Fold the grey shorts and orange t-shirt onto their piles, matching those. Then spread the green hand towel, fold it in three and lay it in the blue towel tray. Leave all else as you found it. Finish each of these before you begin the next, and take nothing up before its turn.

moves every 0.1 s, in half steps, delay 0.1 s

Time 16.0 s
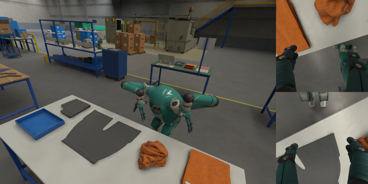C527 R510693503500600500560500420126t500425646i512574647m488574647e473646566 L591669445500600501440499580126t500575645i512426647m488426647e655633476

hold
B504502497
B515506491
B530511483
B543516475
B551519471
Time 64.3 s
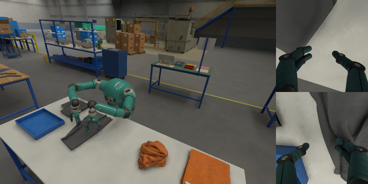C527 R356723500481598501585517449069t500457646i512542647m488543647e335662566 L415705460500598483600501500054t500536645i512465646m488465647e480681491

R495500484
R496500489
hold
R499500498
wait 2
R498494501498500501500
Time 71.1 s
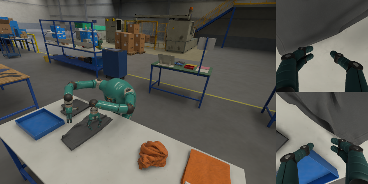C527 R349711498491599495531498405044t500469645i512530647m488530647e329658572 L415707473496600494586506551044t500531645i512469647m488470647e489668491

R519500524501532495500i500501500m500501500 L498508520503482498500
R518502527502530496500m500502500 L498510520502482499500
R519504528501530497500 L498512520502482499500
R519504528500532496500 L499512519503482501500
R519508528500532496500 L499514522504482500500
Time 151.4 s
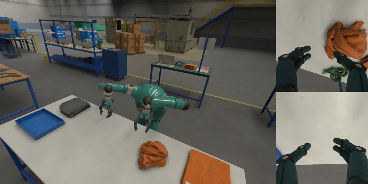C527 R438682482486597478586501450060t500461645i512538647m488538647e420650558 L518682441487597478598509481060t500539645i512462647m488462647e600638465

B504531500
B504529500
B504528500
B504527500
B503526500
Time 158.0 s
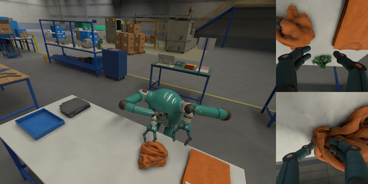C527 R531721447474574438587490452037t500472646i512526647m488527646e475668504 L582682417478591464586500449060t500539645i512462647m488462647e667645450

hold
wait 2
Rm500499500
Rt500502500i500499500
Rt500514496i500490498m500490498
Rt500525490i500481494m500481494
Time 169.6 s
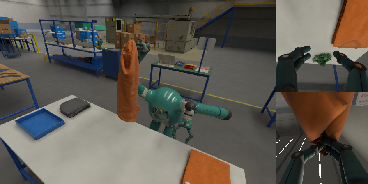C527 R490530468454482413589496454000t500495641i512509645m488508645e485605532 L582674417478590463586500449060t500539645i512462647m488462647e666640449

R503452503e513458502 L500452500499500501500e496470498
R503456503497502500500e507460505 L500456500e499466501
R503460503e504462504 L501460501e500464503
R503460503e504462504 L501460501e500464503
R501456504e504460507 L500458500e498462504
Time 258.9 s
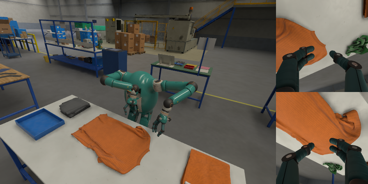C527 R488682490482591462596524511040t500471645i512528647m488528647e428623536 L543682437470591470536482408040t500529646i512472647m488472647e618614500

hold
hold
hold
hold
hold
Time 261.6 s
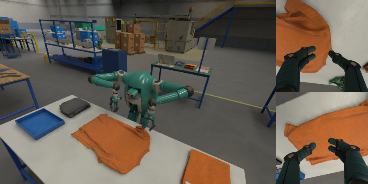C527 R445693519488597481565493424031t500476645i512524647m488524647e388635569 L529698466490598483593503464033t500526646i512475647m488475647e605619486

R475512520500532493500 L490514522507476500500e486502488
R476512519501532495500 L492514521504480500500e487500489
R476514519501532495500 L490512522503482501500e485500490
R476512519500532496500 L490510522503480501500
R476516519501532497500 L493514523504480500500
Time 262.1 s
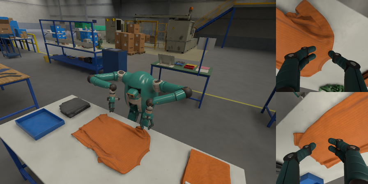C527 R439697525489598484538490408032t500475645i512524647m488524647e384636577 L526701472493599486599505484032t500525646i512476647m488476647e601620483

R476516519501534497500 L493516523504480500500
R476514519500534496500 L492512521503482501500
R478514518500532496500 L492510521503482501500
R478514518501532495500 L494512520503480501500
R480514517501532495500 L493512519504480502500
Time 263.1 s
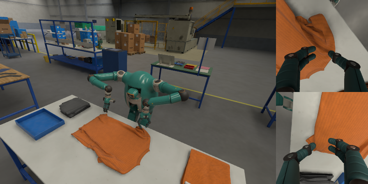C527 R427705535489599492476490403032t500475645i512524647m488524647e379641591 L523708483497599490598505522032t500525646i512476647m488476647e593625478

R482516516501532495500 L493510519504480500500
R483516515501534495500 L494510518503480501500
R484514517501534497500 L496510516503482501500
R488514514501532497500e494498518 L496510516504482500500
R488516514500532496500 L496510516504480500500
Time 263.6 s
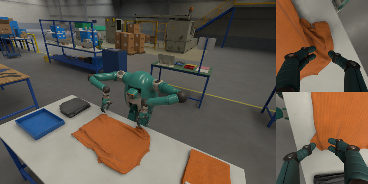C527 R423709539491600496447492415032t500475645i512524647m488524647e377642596 L521711488498600493592504539032t500525646i512476647m488476647e590627476

R487516513500532496500 L496510516503480501500
R489514513500532496500 L495508515503482501500
R491516512501534495500 L497508514503482501500
R491516512501534495500 L498508513503480501500e491500496
R493516511501532497500 L498508513504480500500
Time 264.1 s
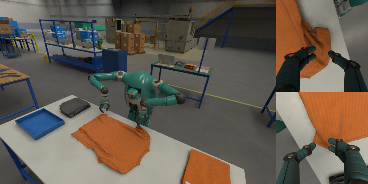C527 R420713543495600498423495436032t500475645i512524647m488524647e376643602 L520713492499600495583503555032t500525646i512476647m488476647e587629475

R495516510501532497500 L498506513504480500500
R496516509500532496500 L500506512503480501500
R498516508500532496500 L502506511503482501500
R500514507500530496500 L501506509503484501500
R499512505500526496500 L500504507503484501500
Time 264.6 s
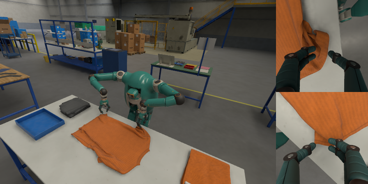C527 R419718546498600500408498462032t500475645i512524647m488524647e376646605 L520715495500600498572501570032t500525646i512476647m488476647e587631474

R499510503501520497500 L500504504503488501500
R500508504502516499500 L500502504503492501500
R501504502
L500500500500498500500
hold
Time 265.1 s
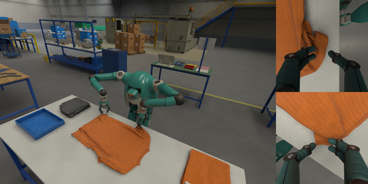C527 R419720546500600500403500475032t500475645i512524647m488524647e376647606 L520716496500600500566500575032t500525646i512476647m488476647e587631474

hold
R498502508498500501500i500499500m500499500 L495504503498500501500t500499500i500501500m500501500
R496506516t500504499i500496499m500496499 L492508507
R494508520499500503500t500502500i500498500m500498500 L491508508497500502500t500495499i500504499m500504499
R494508518499500505500t500506499i500495499m500495499 L492508507t500498500i500502500m500502500
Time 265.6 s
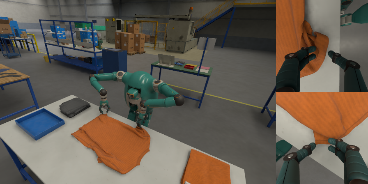C527 R418720549499600499403499475029t500476645i512522646m488523646e376646609 L519717497499600499565501576031t500524646i512477647m488476647e585633473

R497508514t500500501i500499500m500499500 L494512506497500502500t500495499i500504499m500504499
R499508510499500503500t500504499i500496499m500496499 L496512505498500504500t500501500i500499500m500499500
R499510505499500503500t500499501i500501501m500501501 L497512502t500501500i500501500m500500501
R499510503499500503500 L498514501498500501500i500500501m500500501
R500514500 L498516501
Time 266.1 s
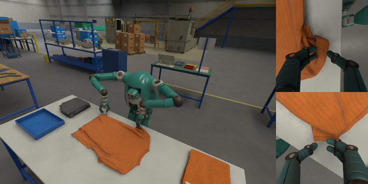C527 R417723551496600499403495475024t500479645i512520646m488520646e376647610 L517720498497600497565505576027t500522645i512479646m488478647e584636473

R501516497 L498516501
R501514497 L500516500
R501510495 L500516500
R500508493 L500514500
R501506490 L500512500
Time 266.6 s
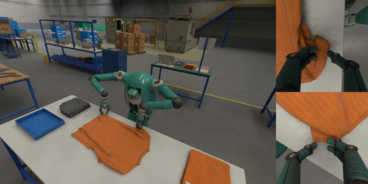C527 R418726550495600498403495475026t500478646i512521647m488521647e376650609 L517724498497600496565505576026t500522645i512479647m488479647e583639473

R503502486 L500510500
R507500484e502500480 L500508500
R503500489
hold
hold
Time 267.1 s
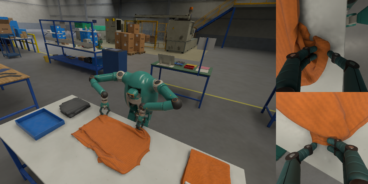C527 R418727547495600498403495475026t500478646i512521647m488521647e377650606 L517726498497600496565505576026t500522645i512479647m488479647e582640473

hold
hold
R502504499 L500504500
R500508500 L500508500
R500510500 L500508500
R500506500 L500506500
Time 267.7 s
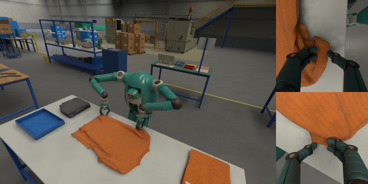C527 R418728547495600498403495475026t500478646i512521647m488521647e377651606 L517727498497600496565505576026t500522645i512479647m488479647e582640473

R500504500 Li500500499
Li500499499
R500504500t500499500 L500504500
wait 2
Li500500501
hold
Rt500498501
Ri500499499m500499499 Lt500498501i500502501m500502500
R500504500499500503500t500506498i500494498m500494498 Lt500492498i500506499m500508498
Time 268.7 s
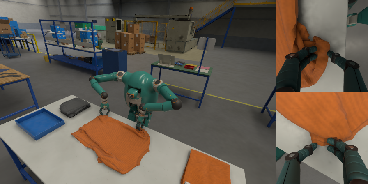C527 R418728547495600498403495475025t500479645i512521647m488521647e377651606 L517728498497600496565505576026t500522645i512479646m488480647e582641473

Rt500514495i500488496m500488496 L502502499498500501500t500481493i500513496m500516495
R500504500500502504500t500523490i500481493m500481493 L502502499497500502500t500472486i500522491m500524490
R500502500500502504500t500525487i500479491m500479491 L500502500497500502500t500476487i500520492m500521491
R500500500499500505500t500519490i500483493m500483493 L500502500497500502500t500484492i500515494m500515494
Rt500514493i500485494m500489496 L500502500497500502500t500484492m500515494
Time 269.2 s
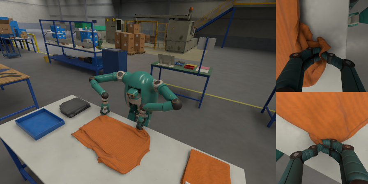C527 R418729548492600498403492476000t500497638i512508642m488503640e377652605 L517728498495600494565508576000t500507640i512491643m488492643e583641473

R500502500498500504500t500514493i500484494 L500502500497500502500t500482490i500516493m500516492
R500504500499500505500m500490496 L500502500498500504500t500481490m500517492
R500506500499500505500t500516491i500482492m500489495 L501502502496500505500t500481489i500517493
R500504500499500505500 L500502500495500503500m500518492
R500504500499500505500i500482492m500489495 L500504500495500503500t500480489i500518492m500518491
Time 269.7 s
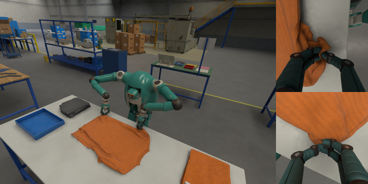C527 R418729547487599496404487476000t500497640i512508644m488501642e377653604 L517728498492599490565513575000t500507641i512491644m488493644e584642473

R500506500499500505500t500517491
R500504500m500488494 L500502500497500502500t500480488m500519491
Rt500517490i500481491 L500504500498500501500t500480488
Rt500517490i500480491
Rm500487493 Lt500479488
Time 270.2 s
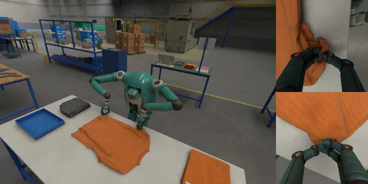C527 R418729547485599495404484476000t500497640i512508644m488501642e378654603 L517728498490599488564516575000t500506642i512491644m488493645e585643473

Rt500518489 Li500518491
hold
L499502498
R498502501502500499500 L500496500503502498500i500519491
R498498501502500496500 L502490499505504497500
R497492499503500493500 L503480498508504493500m500520490
R497486499503500493500i500479490 L504474500508506490500t500479487
R498484501502500492500 L507474500512506488500
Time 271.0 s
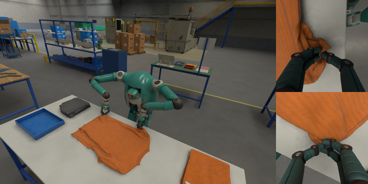C527 R418728548488599497404488476000t500497641i512508645m488501642e377652604 L518724498494600493567509573000t500507642i512492644m488493645e585639473

R499484503502500492500m500487493 L510478501513508490500
R499484503503498493500 L513484502511512491500
R499486503501498495500t500519488 L515490502510514489500
R498490501502496496500 L520494502507518489500t500478487
R499490503501496497500m500487493 L521496504505520490500
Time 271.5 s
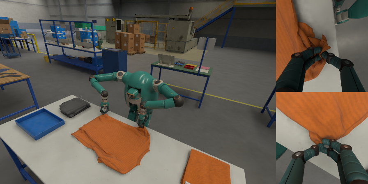C527 R418724548494600499404494474000t500497641i512508645m488501642e377649606 L522720499504600503576495565000t500507642i512492644m488493645e585634474

R499490503501496497500 L524496504505520490500
R499490505502496499500 L526496505508518490500
R498492504502494499500 L529498506508518490500
R500494504 L531500505505520490500
R500496504499496498500 L532500506504518491500
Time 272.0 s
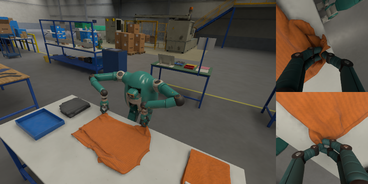C527 R418721549496600500405496470000t500497641i512508645m488501643e376646608 L530719501514599507586485549000t500506642i512492644m488493645e587633474

R498496504499496498500 L529500506505516492500
R498498504 L524500504506512494500
R499500503502498499500 L518500503504508495500
L510500501501504497500
R500500500 Li500518491
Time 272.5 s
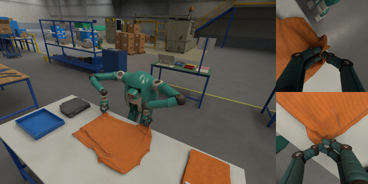C527 R417721550497600500406497467000t500497641i512508645m488501643e376646609 L536719502519598509589479540000t500506642i512492644m488493645e590632475

hold
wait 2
R500500504500494500500 L501500502502500499500
R501500509499490498500 L504500502501500497500
R499500514499484498500 L505502504501500495500
R498500520501480497500 L505502504503500493500
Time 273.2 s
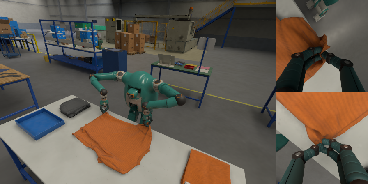C527 R418721551497600499407497462000t500497641i512508645m488501643e376645611 L536719502520597509589478540000t500506642i512492644m488493645e589632475

R498500524502476499500 L506500506503500493500
R501500525501472497500 L507500508503500493500
R504502526501470497500 L507502508502500492500
R502502527501472497500 L507502508504500491500
R503502524504476495500 L508502509504500491500
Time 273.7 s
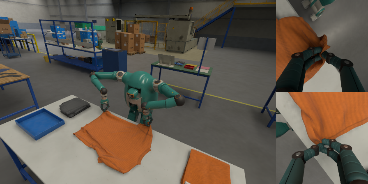C527 R418721558499600499420499441000t500497641i512507645m488501643e376642617 L538720504527596512587471539000t500506642i512492644m488493645e586633474

R505500523508482493500 L506500510504500491500
R505502523508484493500 L506502510505500490500e481498493
R506502525508484493500 L508502509505500490500e482500494
R507502524509482492500 L509502511504500491500
R509502523509484492500 L508502514504500491500i500518491
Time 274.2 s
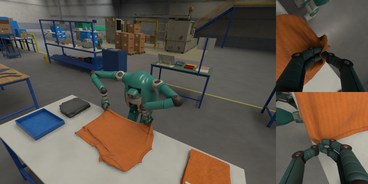C527 R419721565505600506431508428000t500497641i512507645m488501643e376640620 L540720506536592516584461538000t500507642i512492644m488493645e582634473

R508504521508486493500 L507502512505500490500
R505504520506486494500 L506502510504500491500
R505504516506488494500 L506502510503500493500
R504502511505492497500 L504500507502500496500
L504500502
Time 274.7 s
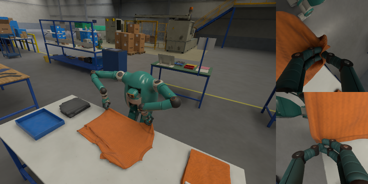C527 R421722570510599513442517420000t500497641i512507645m488501643e376640621 L542720510542589519581454536000t500507642i512493644m488493645e579636472

hold
hold
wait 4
R498496497 L497490495m500520490
R496492493501500497500 L491480489
R492486491 L487470482500498500500
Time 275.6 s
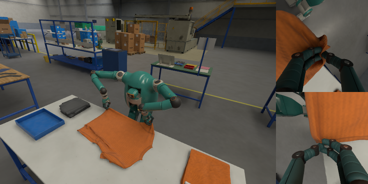C527 R421721570510599514443517420000t500497641i512507645m488501643e376640620 L542719509542588519581453536000t500507642i512493644m488493645e579635472

R490482487502500499500 L481462476498496501500
R488478484502500499500 L477456470498496501500
R487478482502500499500 L475454466499496503500
R486480480503500498500 L474456464499496503500
R485482479 L474458462498496501500
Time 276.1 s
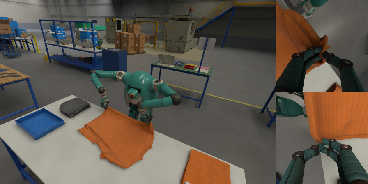C527 R418716566512598516443520420000t500497641i512507645m488501643e376638618 L536708501540589520580455539000t500507642i512493644m488493645e580628472

R485482479503500498500 L472462461498496501500
R485482479e500490484 L471464459499496503500
R484482477502500499500 L469464456499496503500
R484482477503500498500 L468464454498494501500
R483484475503500498500 L467468452498494501500e480484498
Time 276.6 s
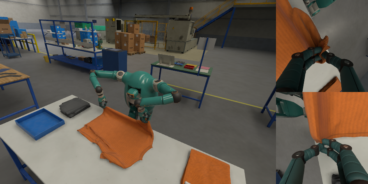C527 R414711560513597518443523421000t500497641i512507645m488501643e376636614 L528697490538590520579457543000t500507642i512493644m488493645e577624472

R482486474503500498500 L467474452498496501500e477486497
R483490475503500498500 L467482452497496502500e476492496
R483494475503500498500 L467490452499494503500
R482500474 L468500451499494503500
R481504472502500499500 L468510451497496502500
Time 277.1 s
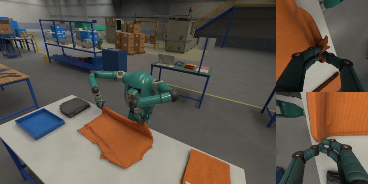C527 R409708553516596521444527422000t500497641i512507645m488501643e376637609 L519692477535591522578459548000t500507642i512493644m488493645e570623471

R483510473503500498500 L467522452497496502500
R483514473503500498500 L467528452498494501500
R482516474503500498500 L467532452499494503500
R482516474503500498500 L468536454498494504500
R484516477 L471536457
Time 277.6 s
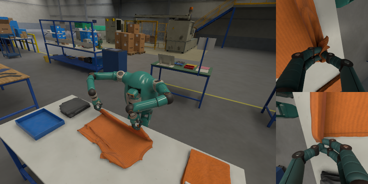C527 R404712546518595524444530423000t500497641i512507645m488501643e376641602 L509699464532592522576461552000t500507642i512493644m488493645e560629469

R487516478502500499500 L471534457497496502500e462518499
R486518480502500499500 L471538459497496502500
R486518480502500499500 L473540463498498504500
R488520484503500498500 L478542467498498504500
R492518486 L480536470
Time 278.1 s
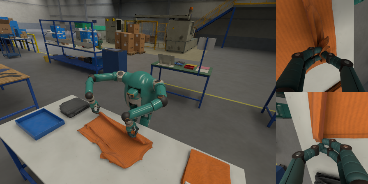C527 R401716540519594527445533423000t500497641i512507645m488501643e377645596 L502709453529593522575464555000t500507642i512493644m488493645e550636469

R494514490 L484530477497498502500
R493510492500500500500 L489522486
L495510491
hold
L500500500
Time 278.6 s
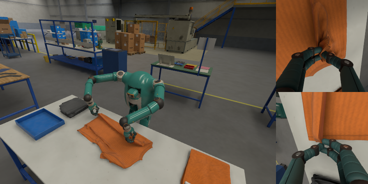C527 R399719538520594528445534424000t500497641i512507645m488501643e378647594 L498715448528594520575465557000t500507642i512493644m488493645e546639470

hold
hold
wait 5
R500502500 L500504500498498501500
R499504498498500501500 L500508500498498504500
R499508498495500503500 L501512502497498507500
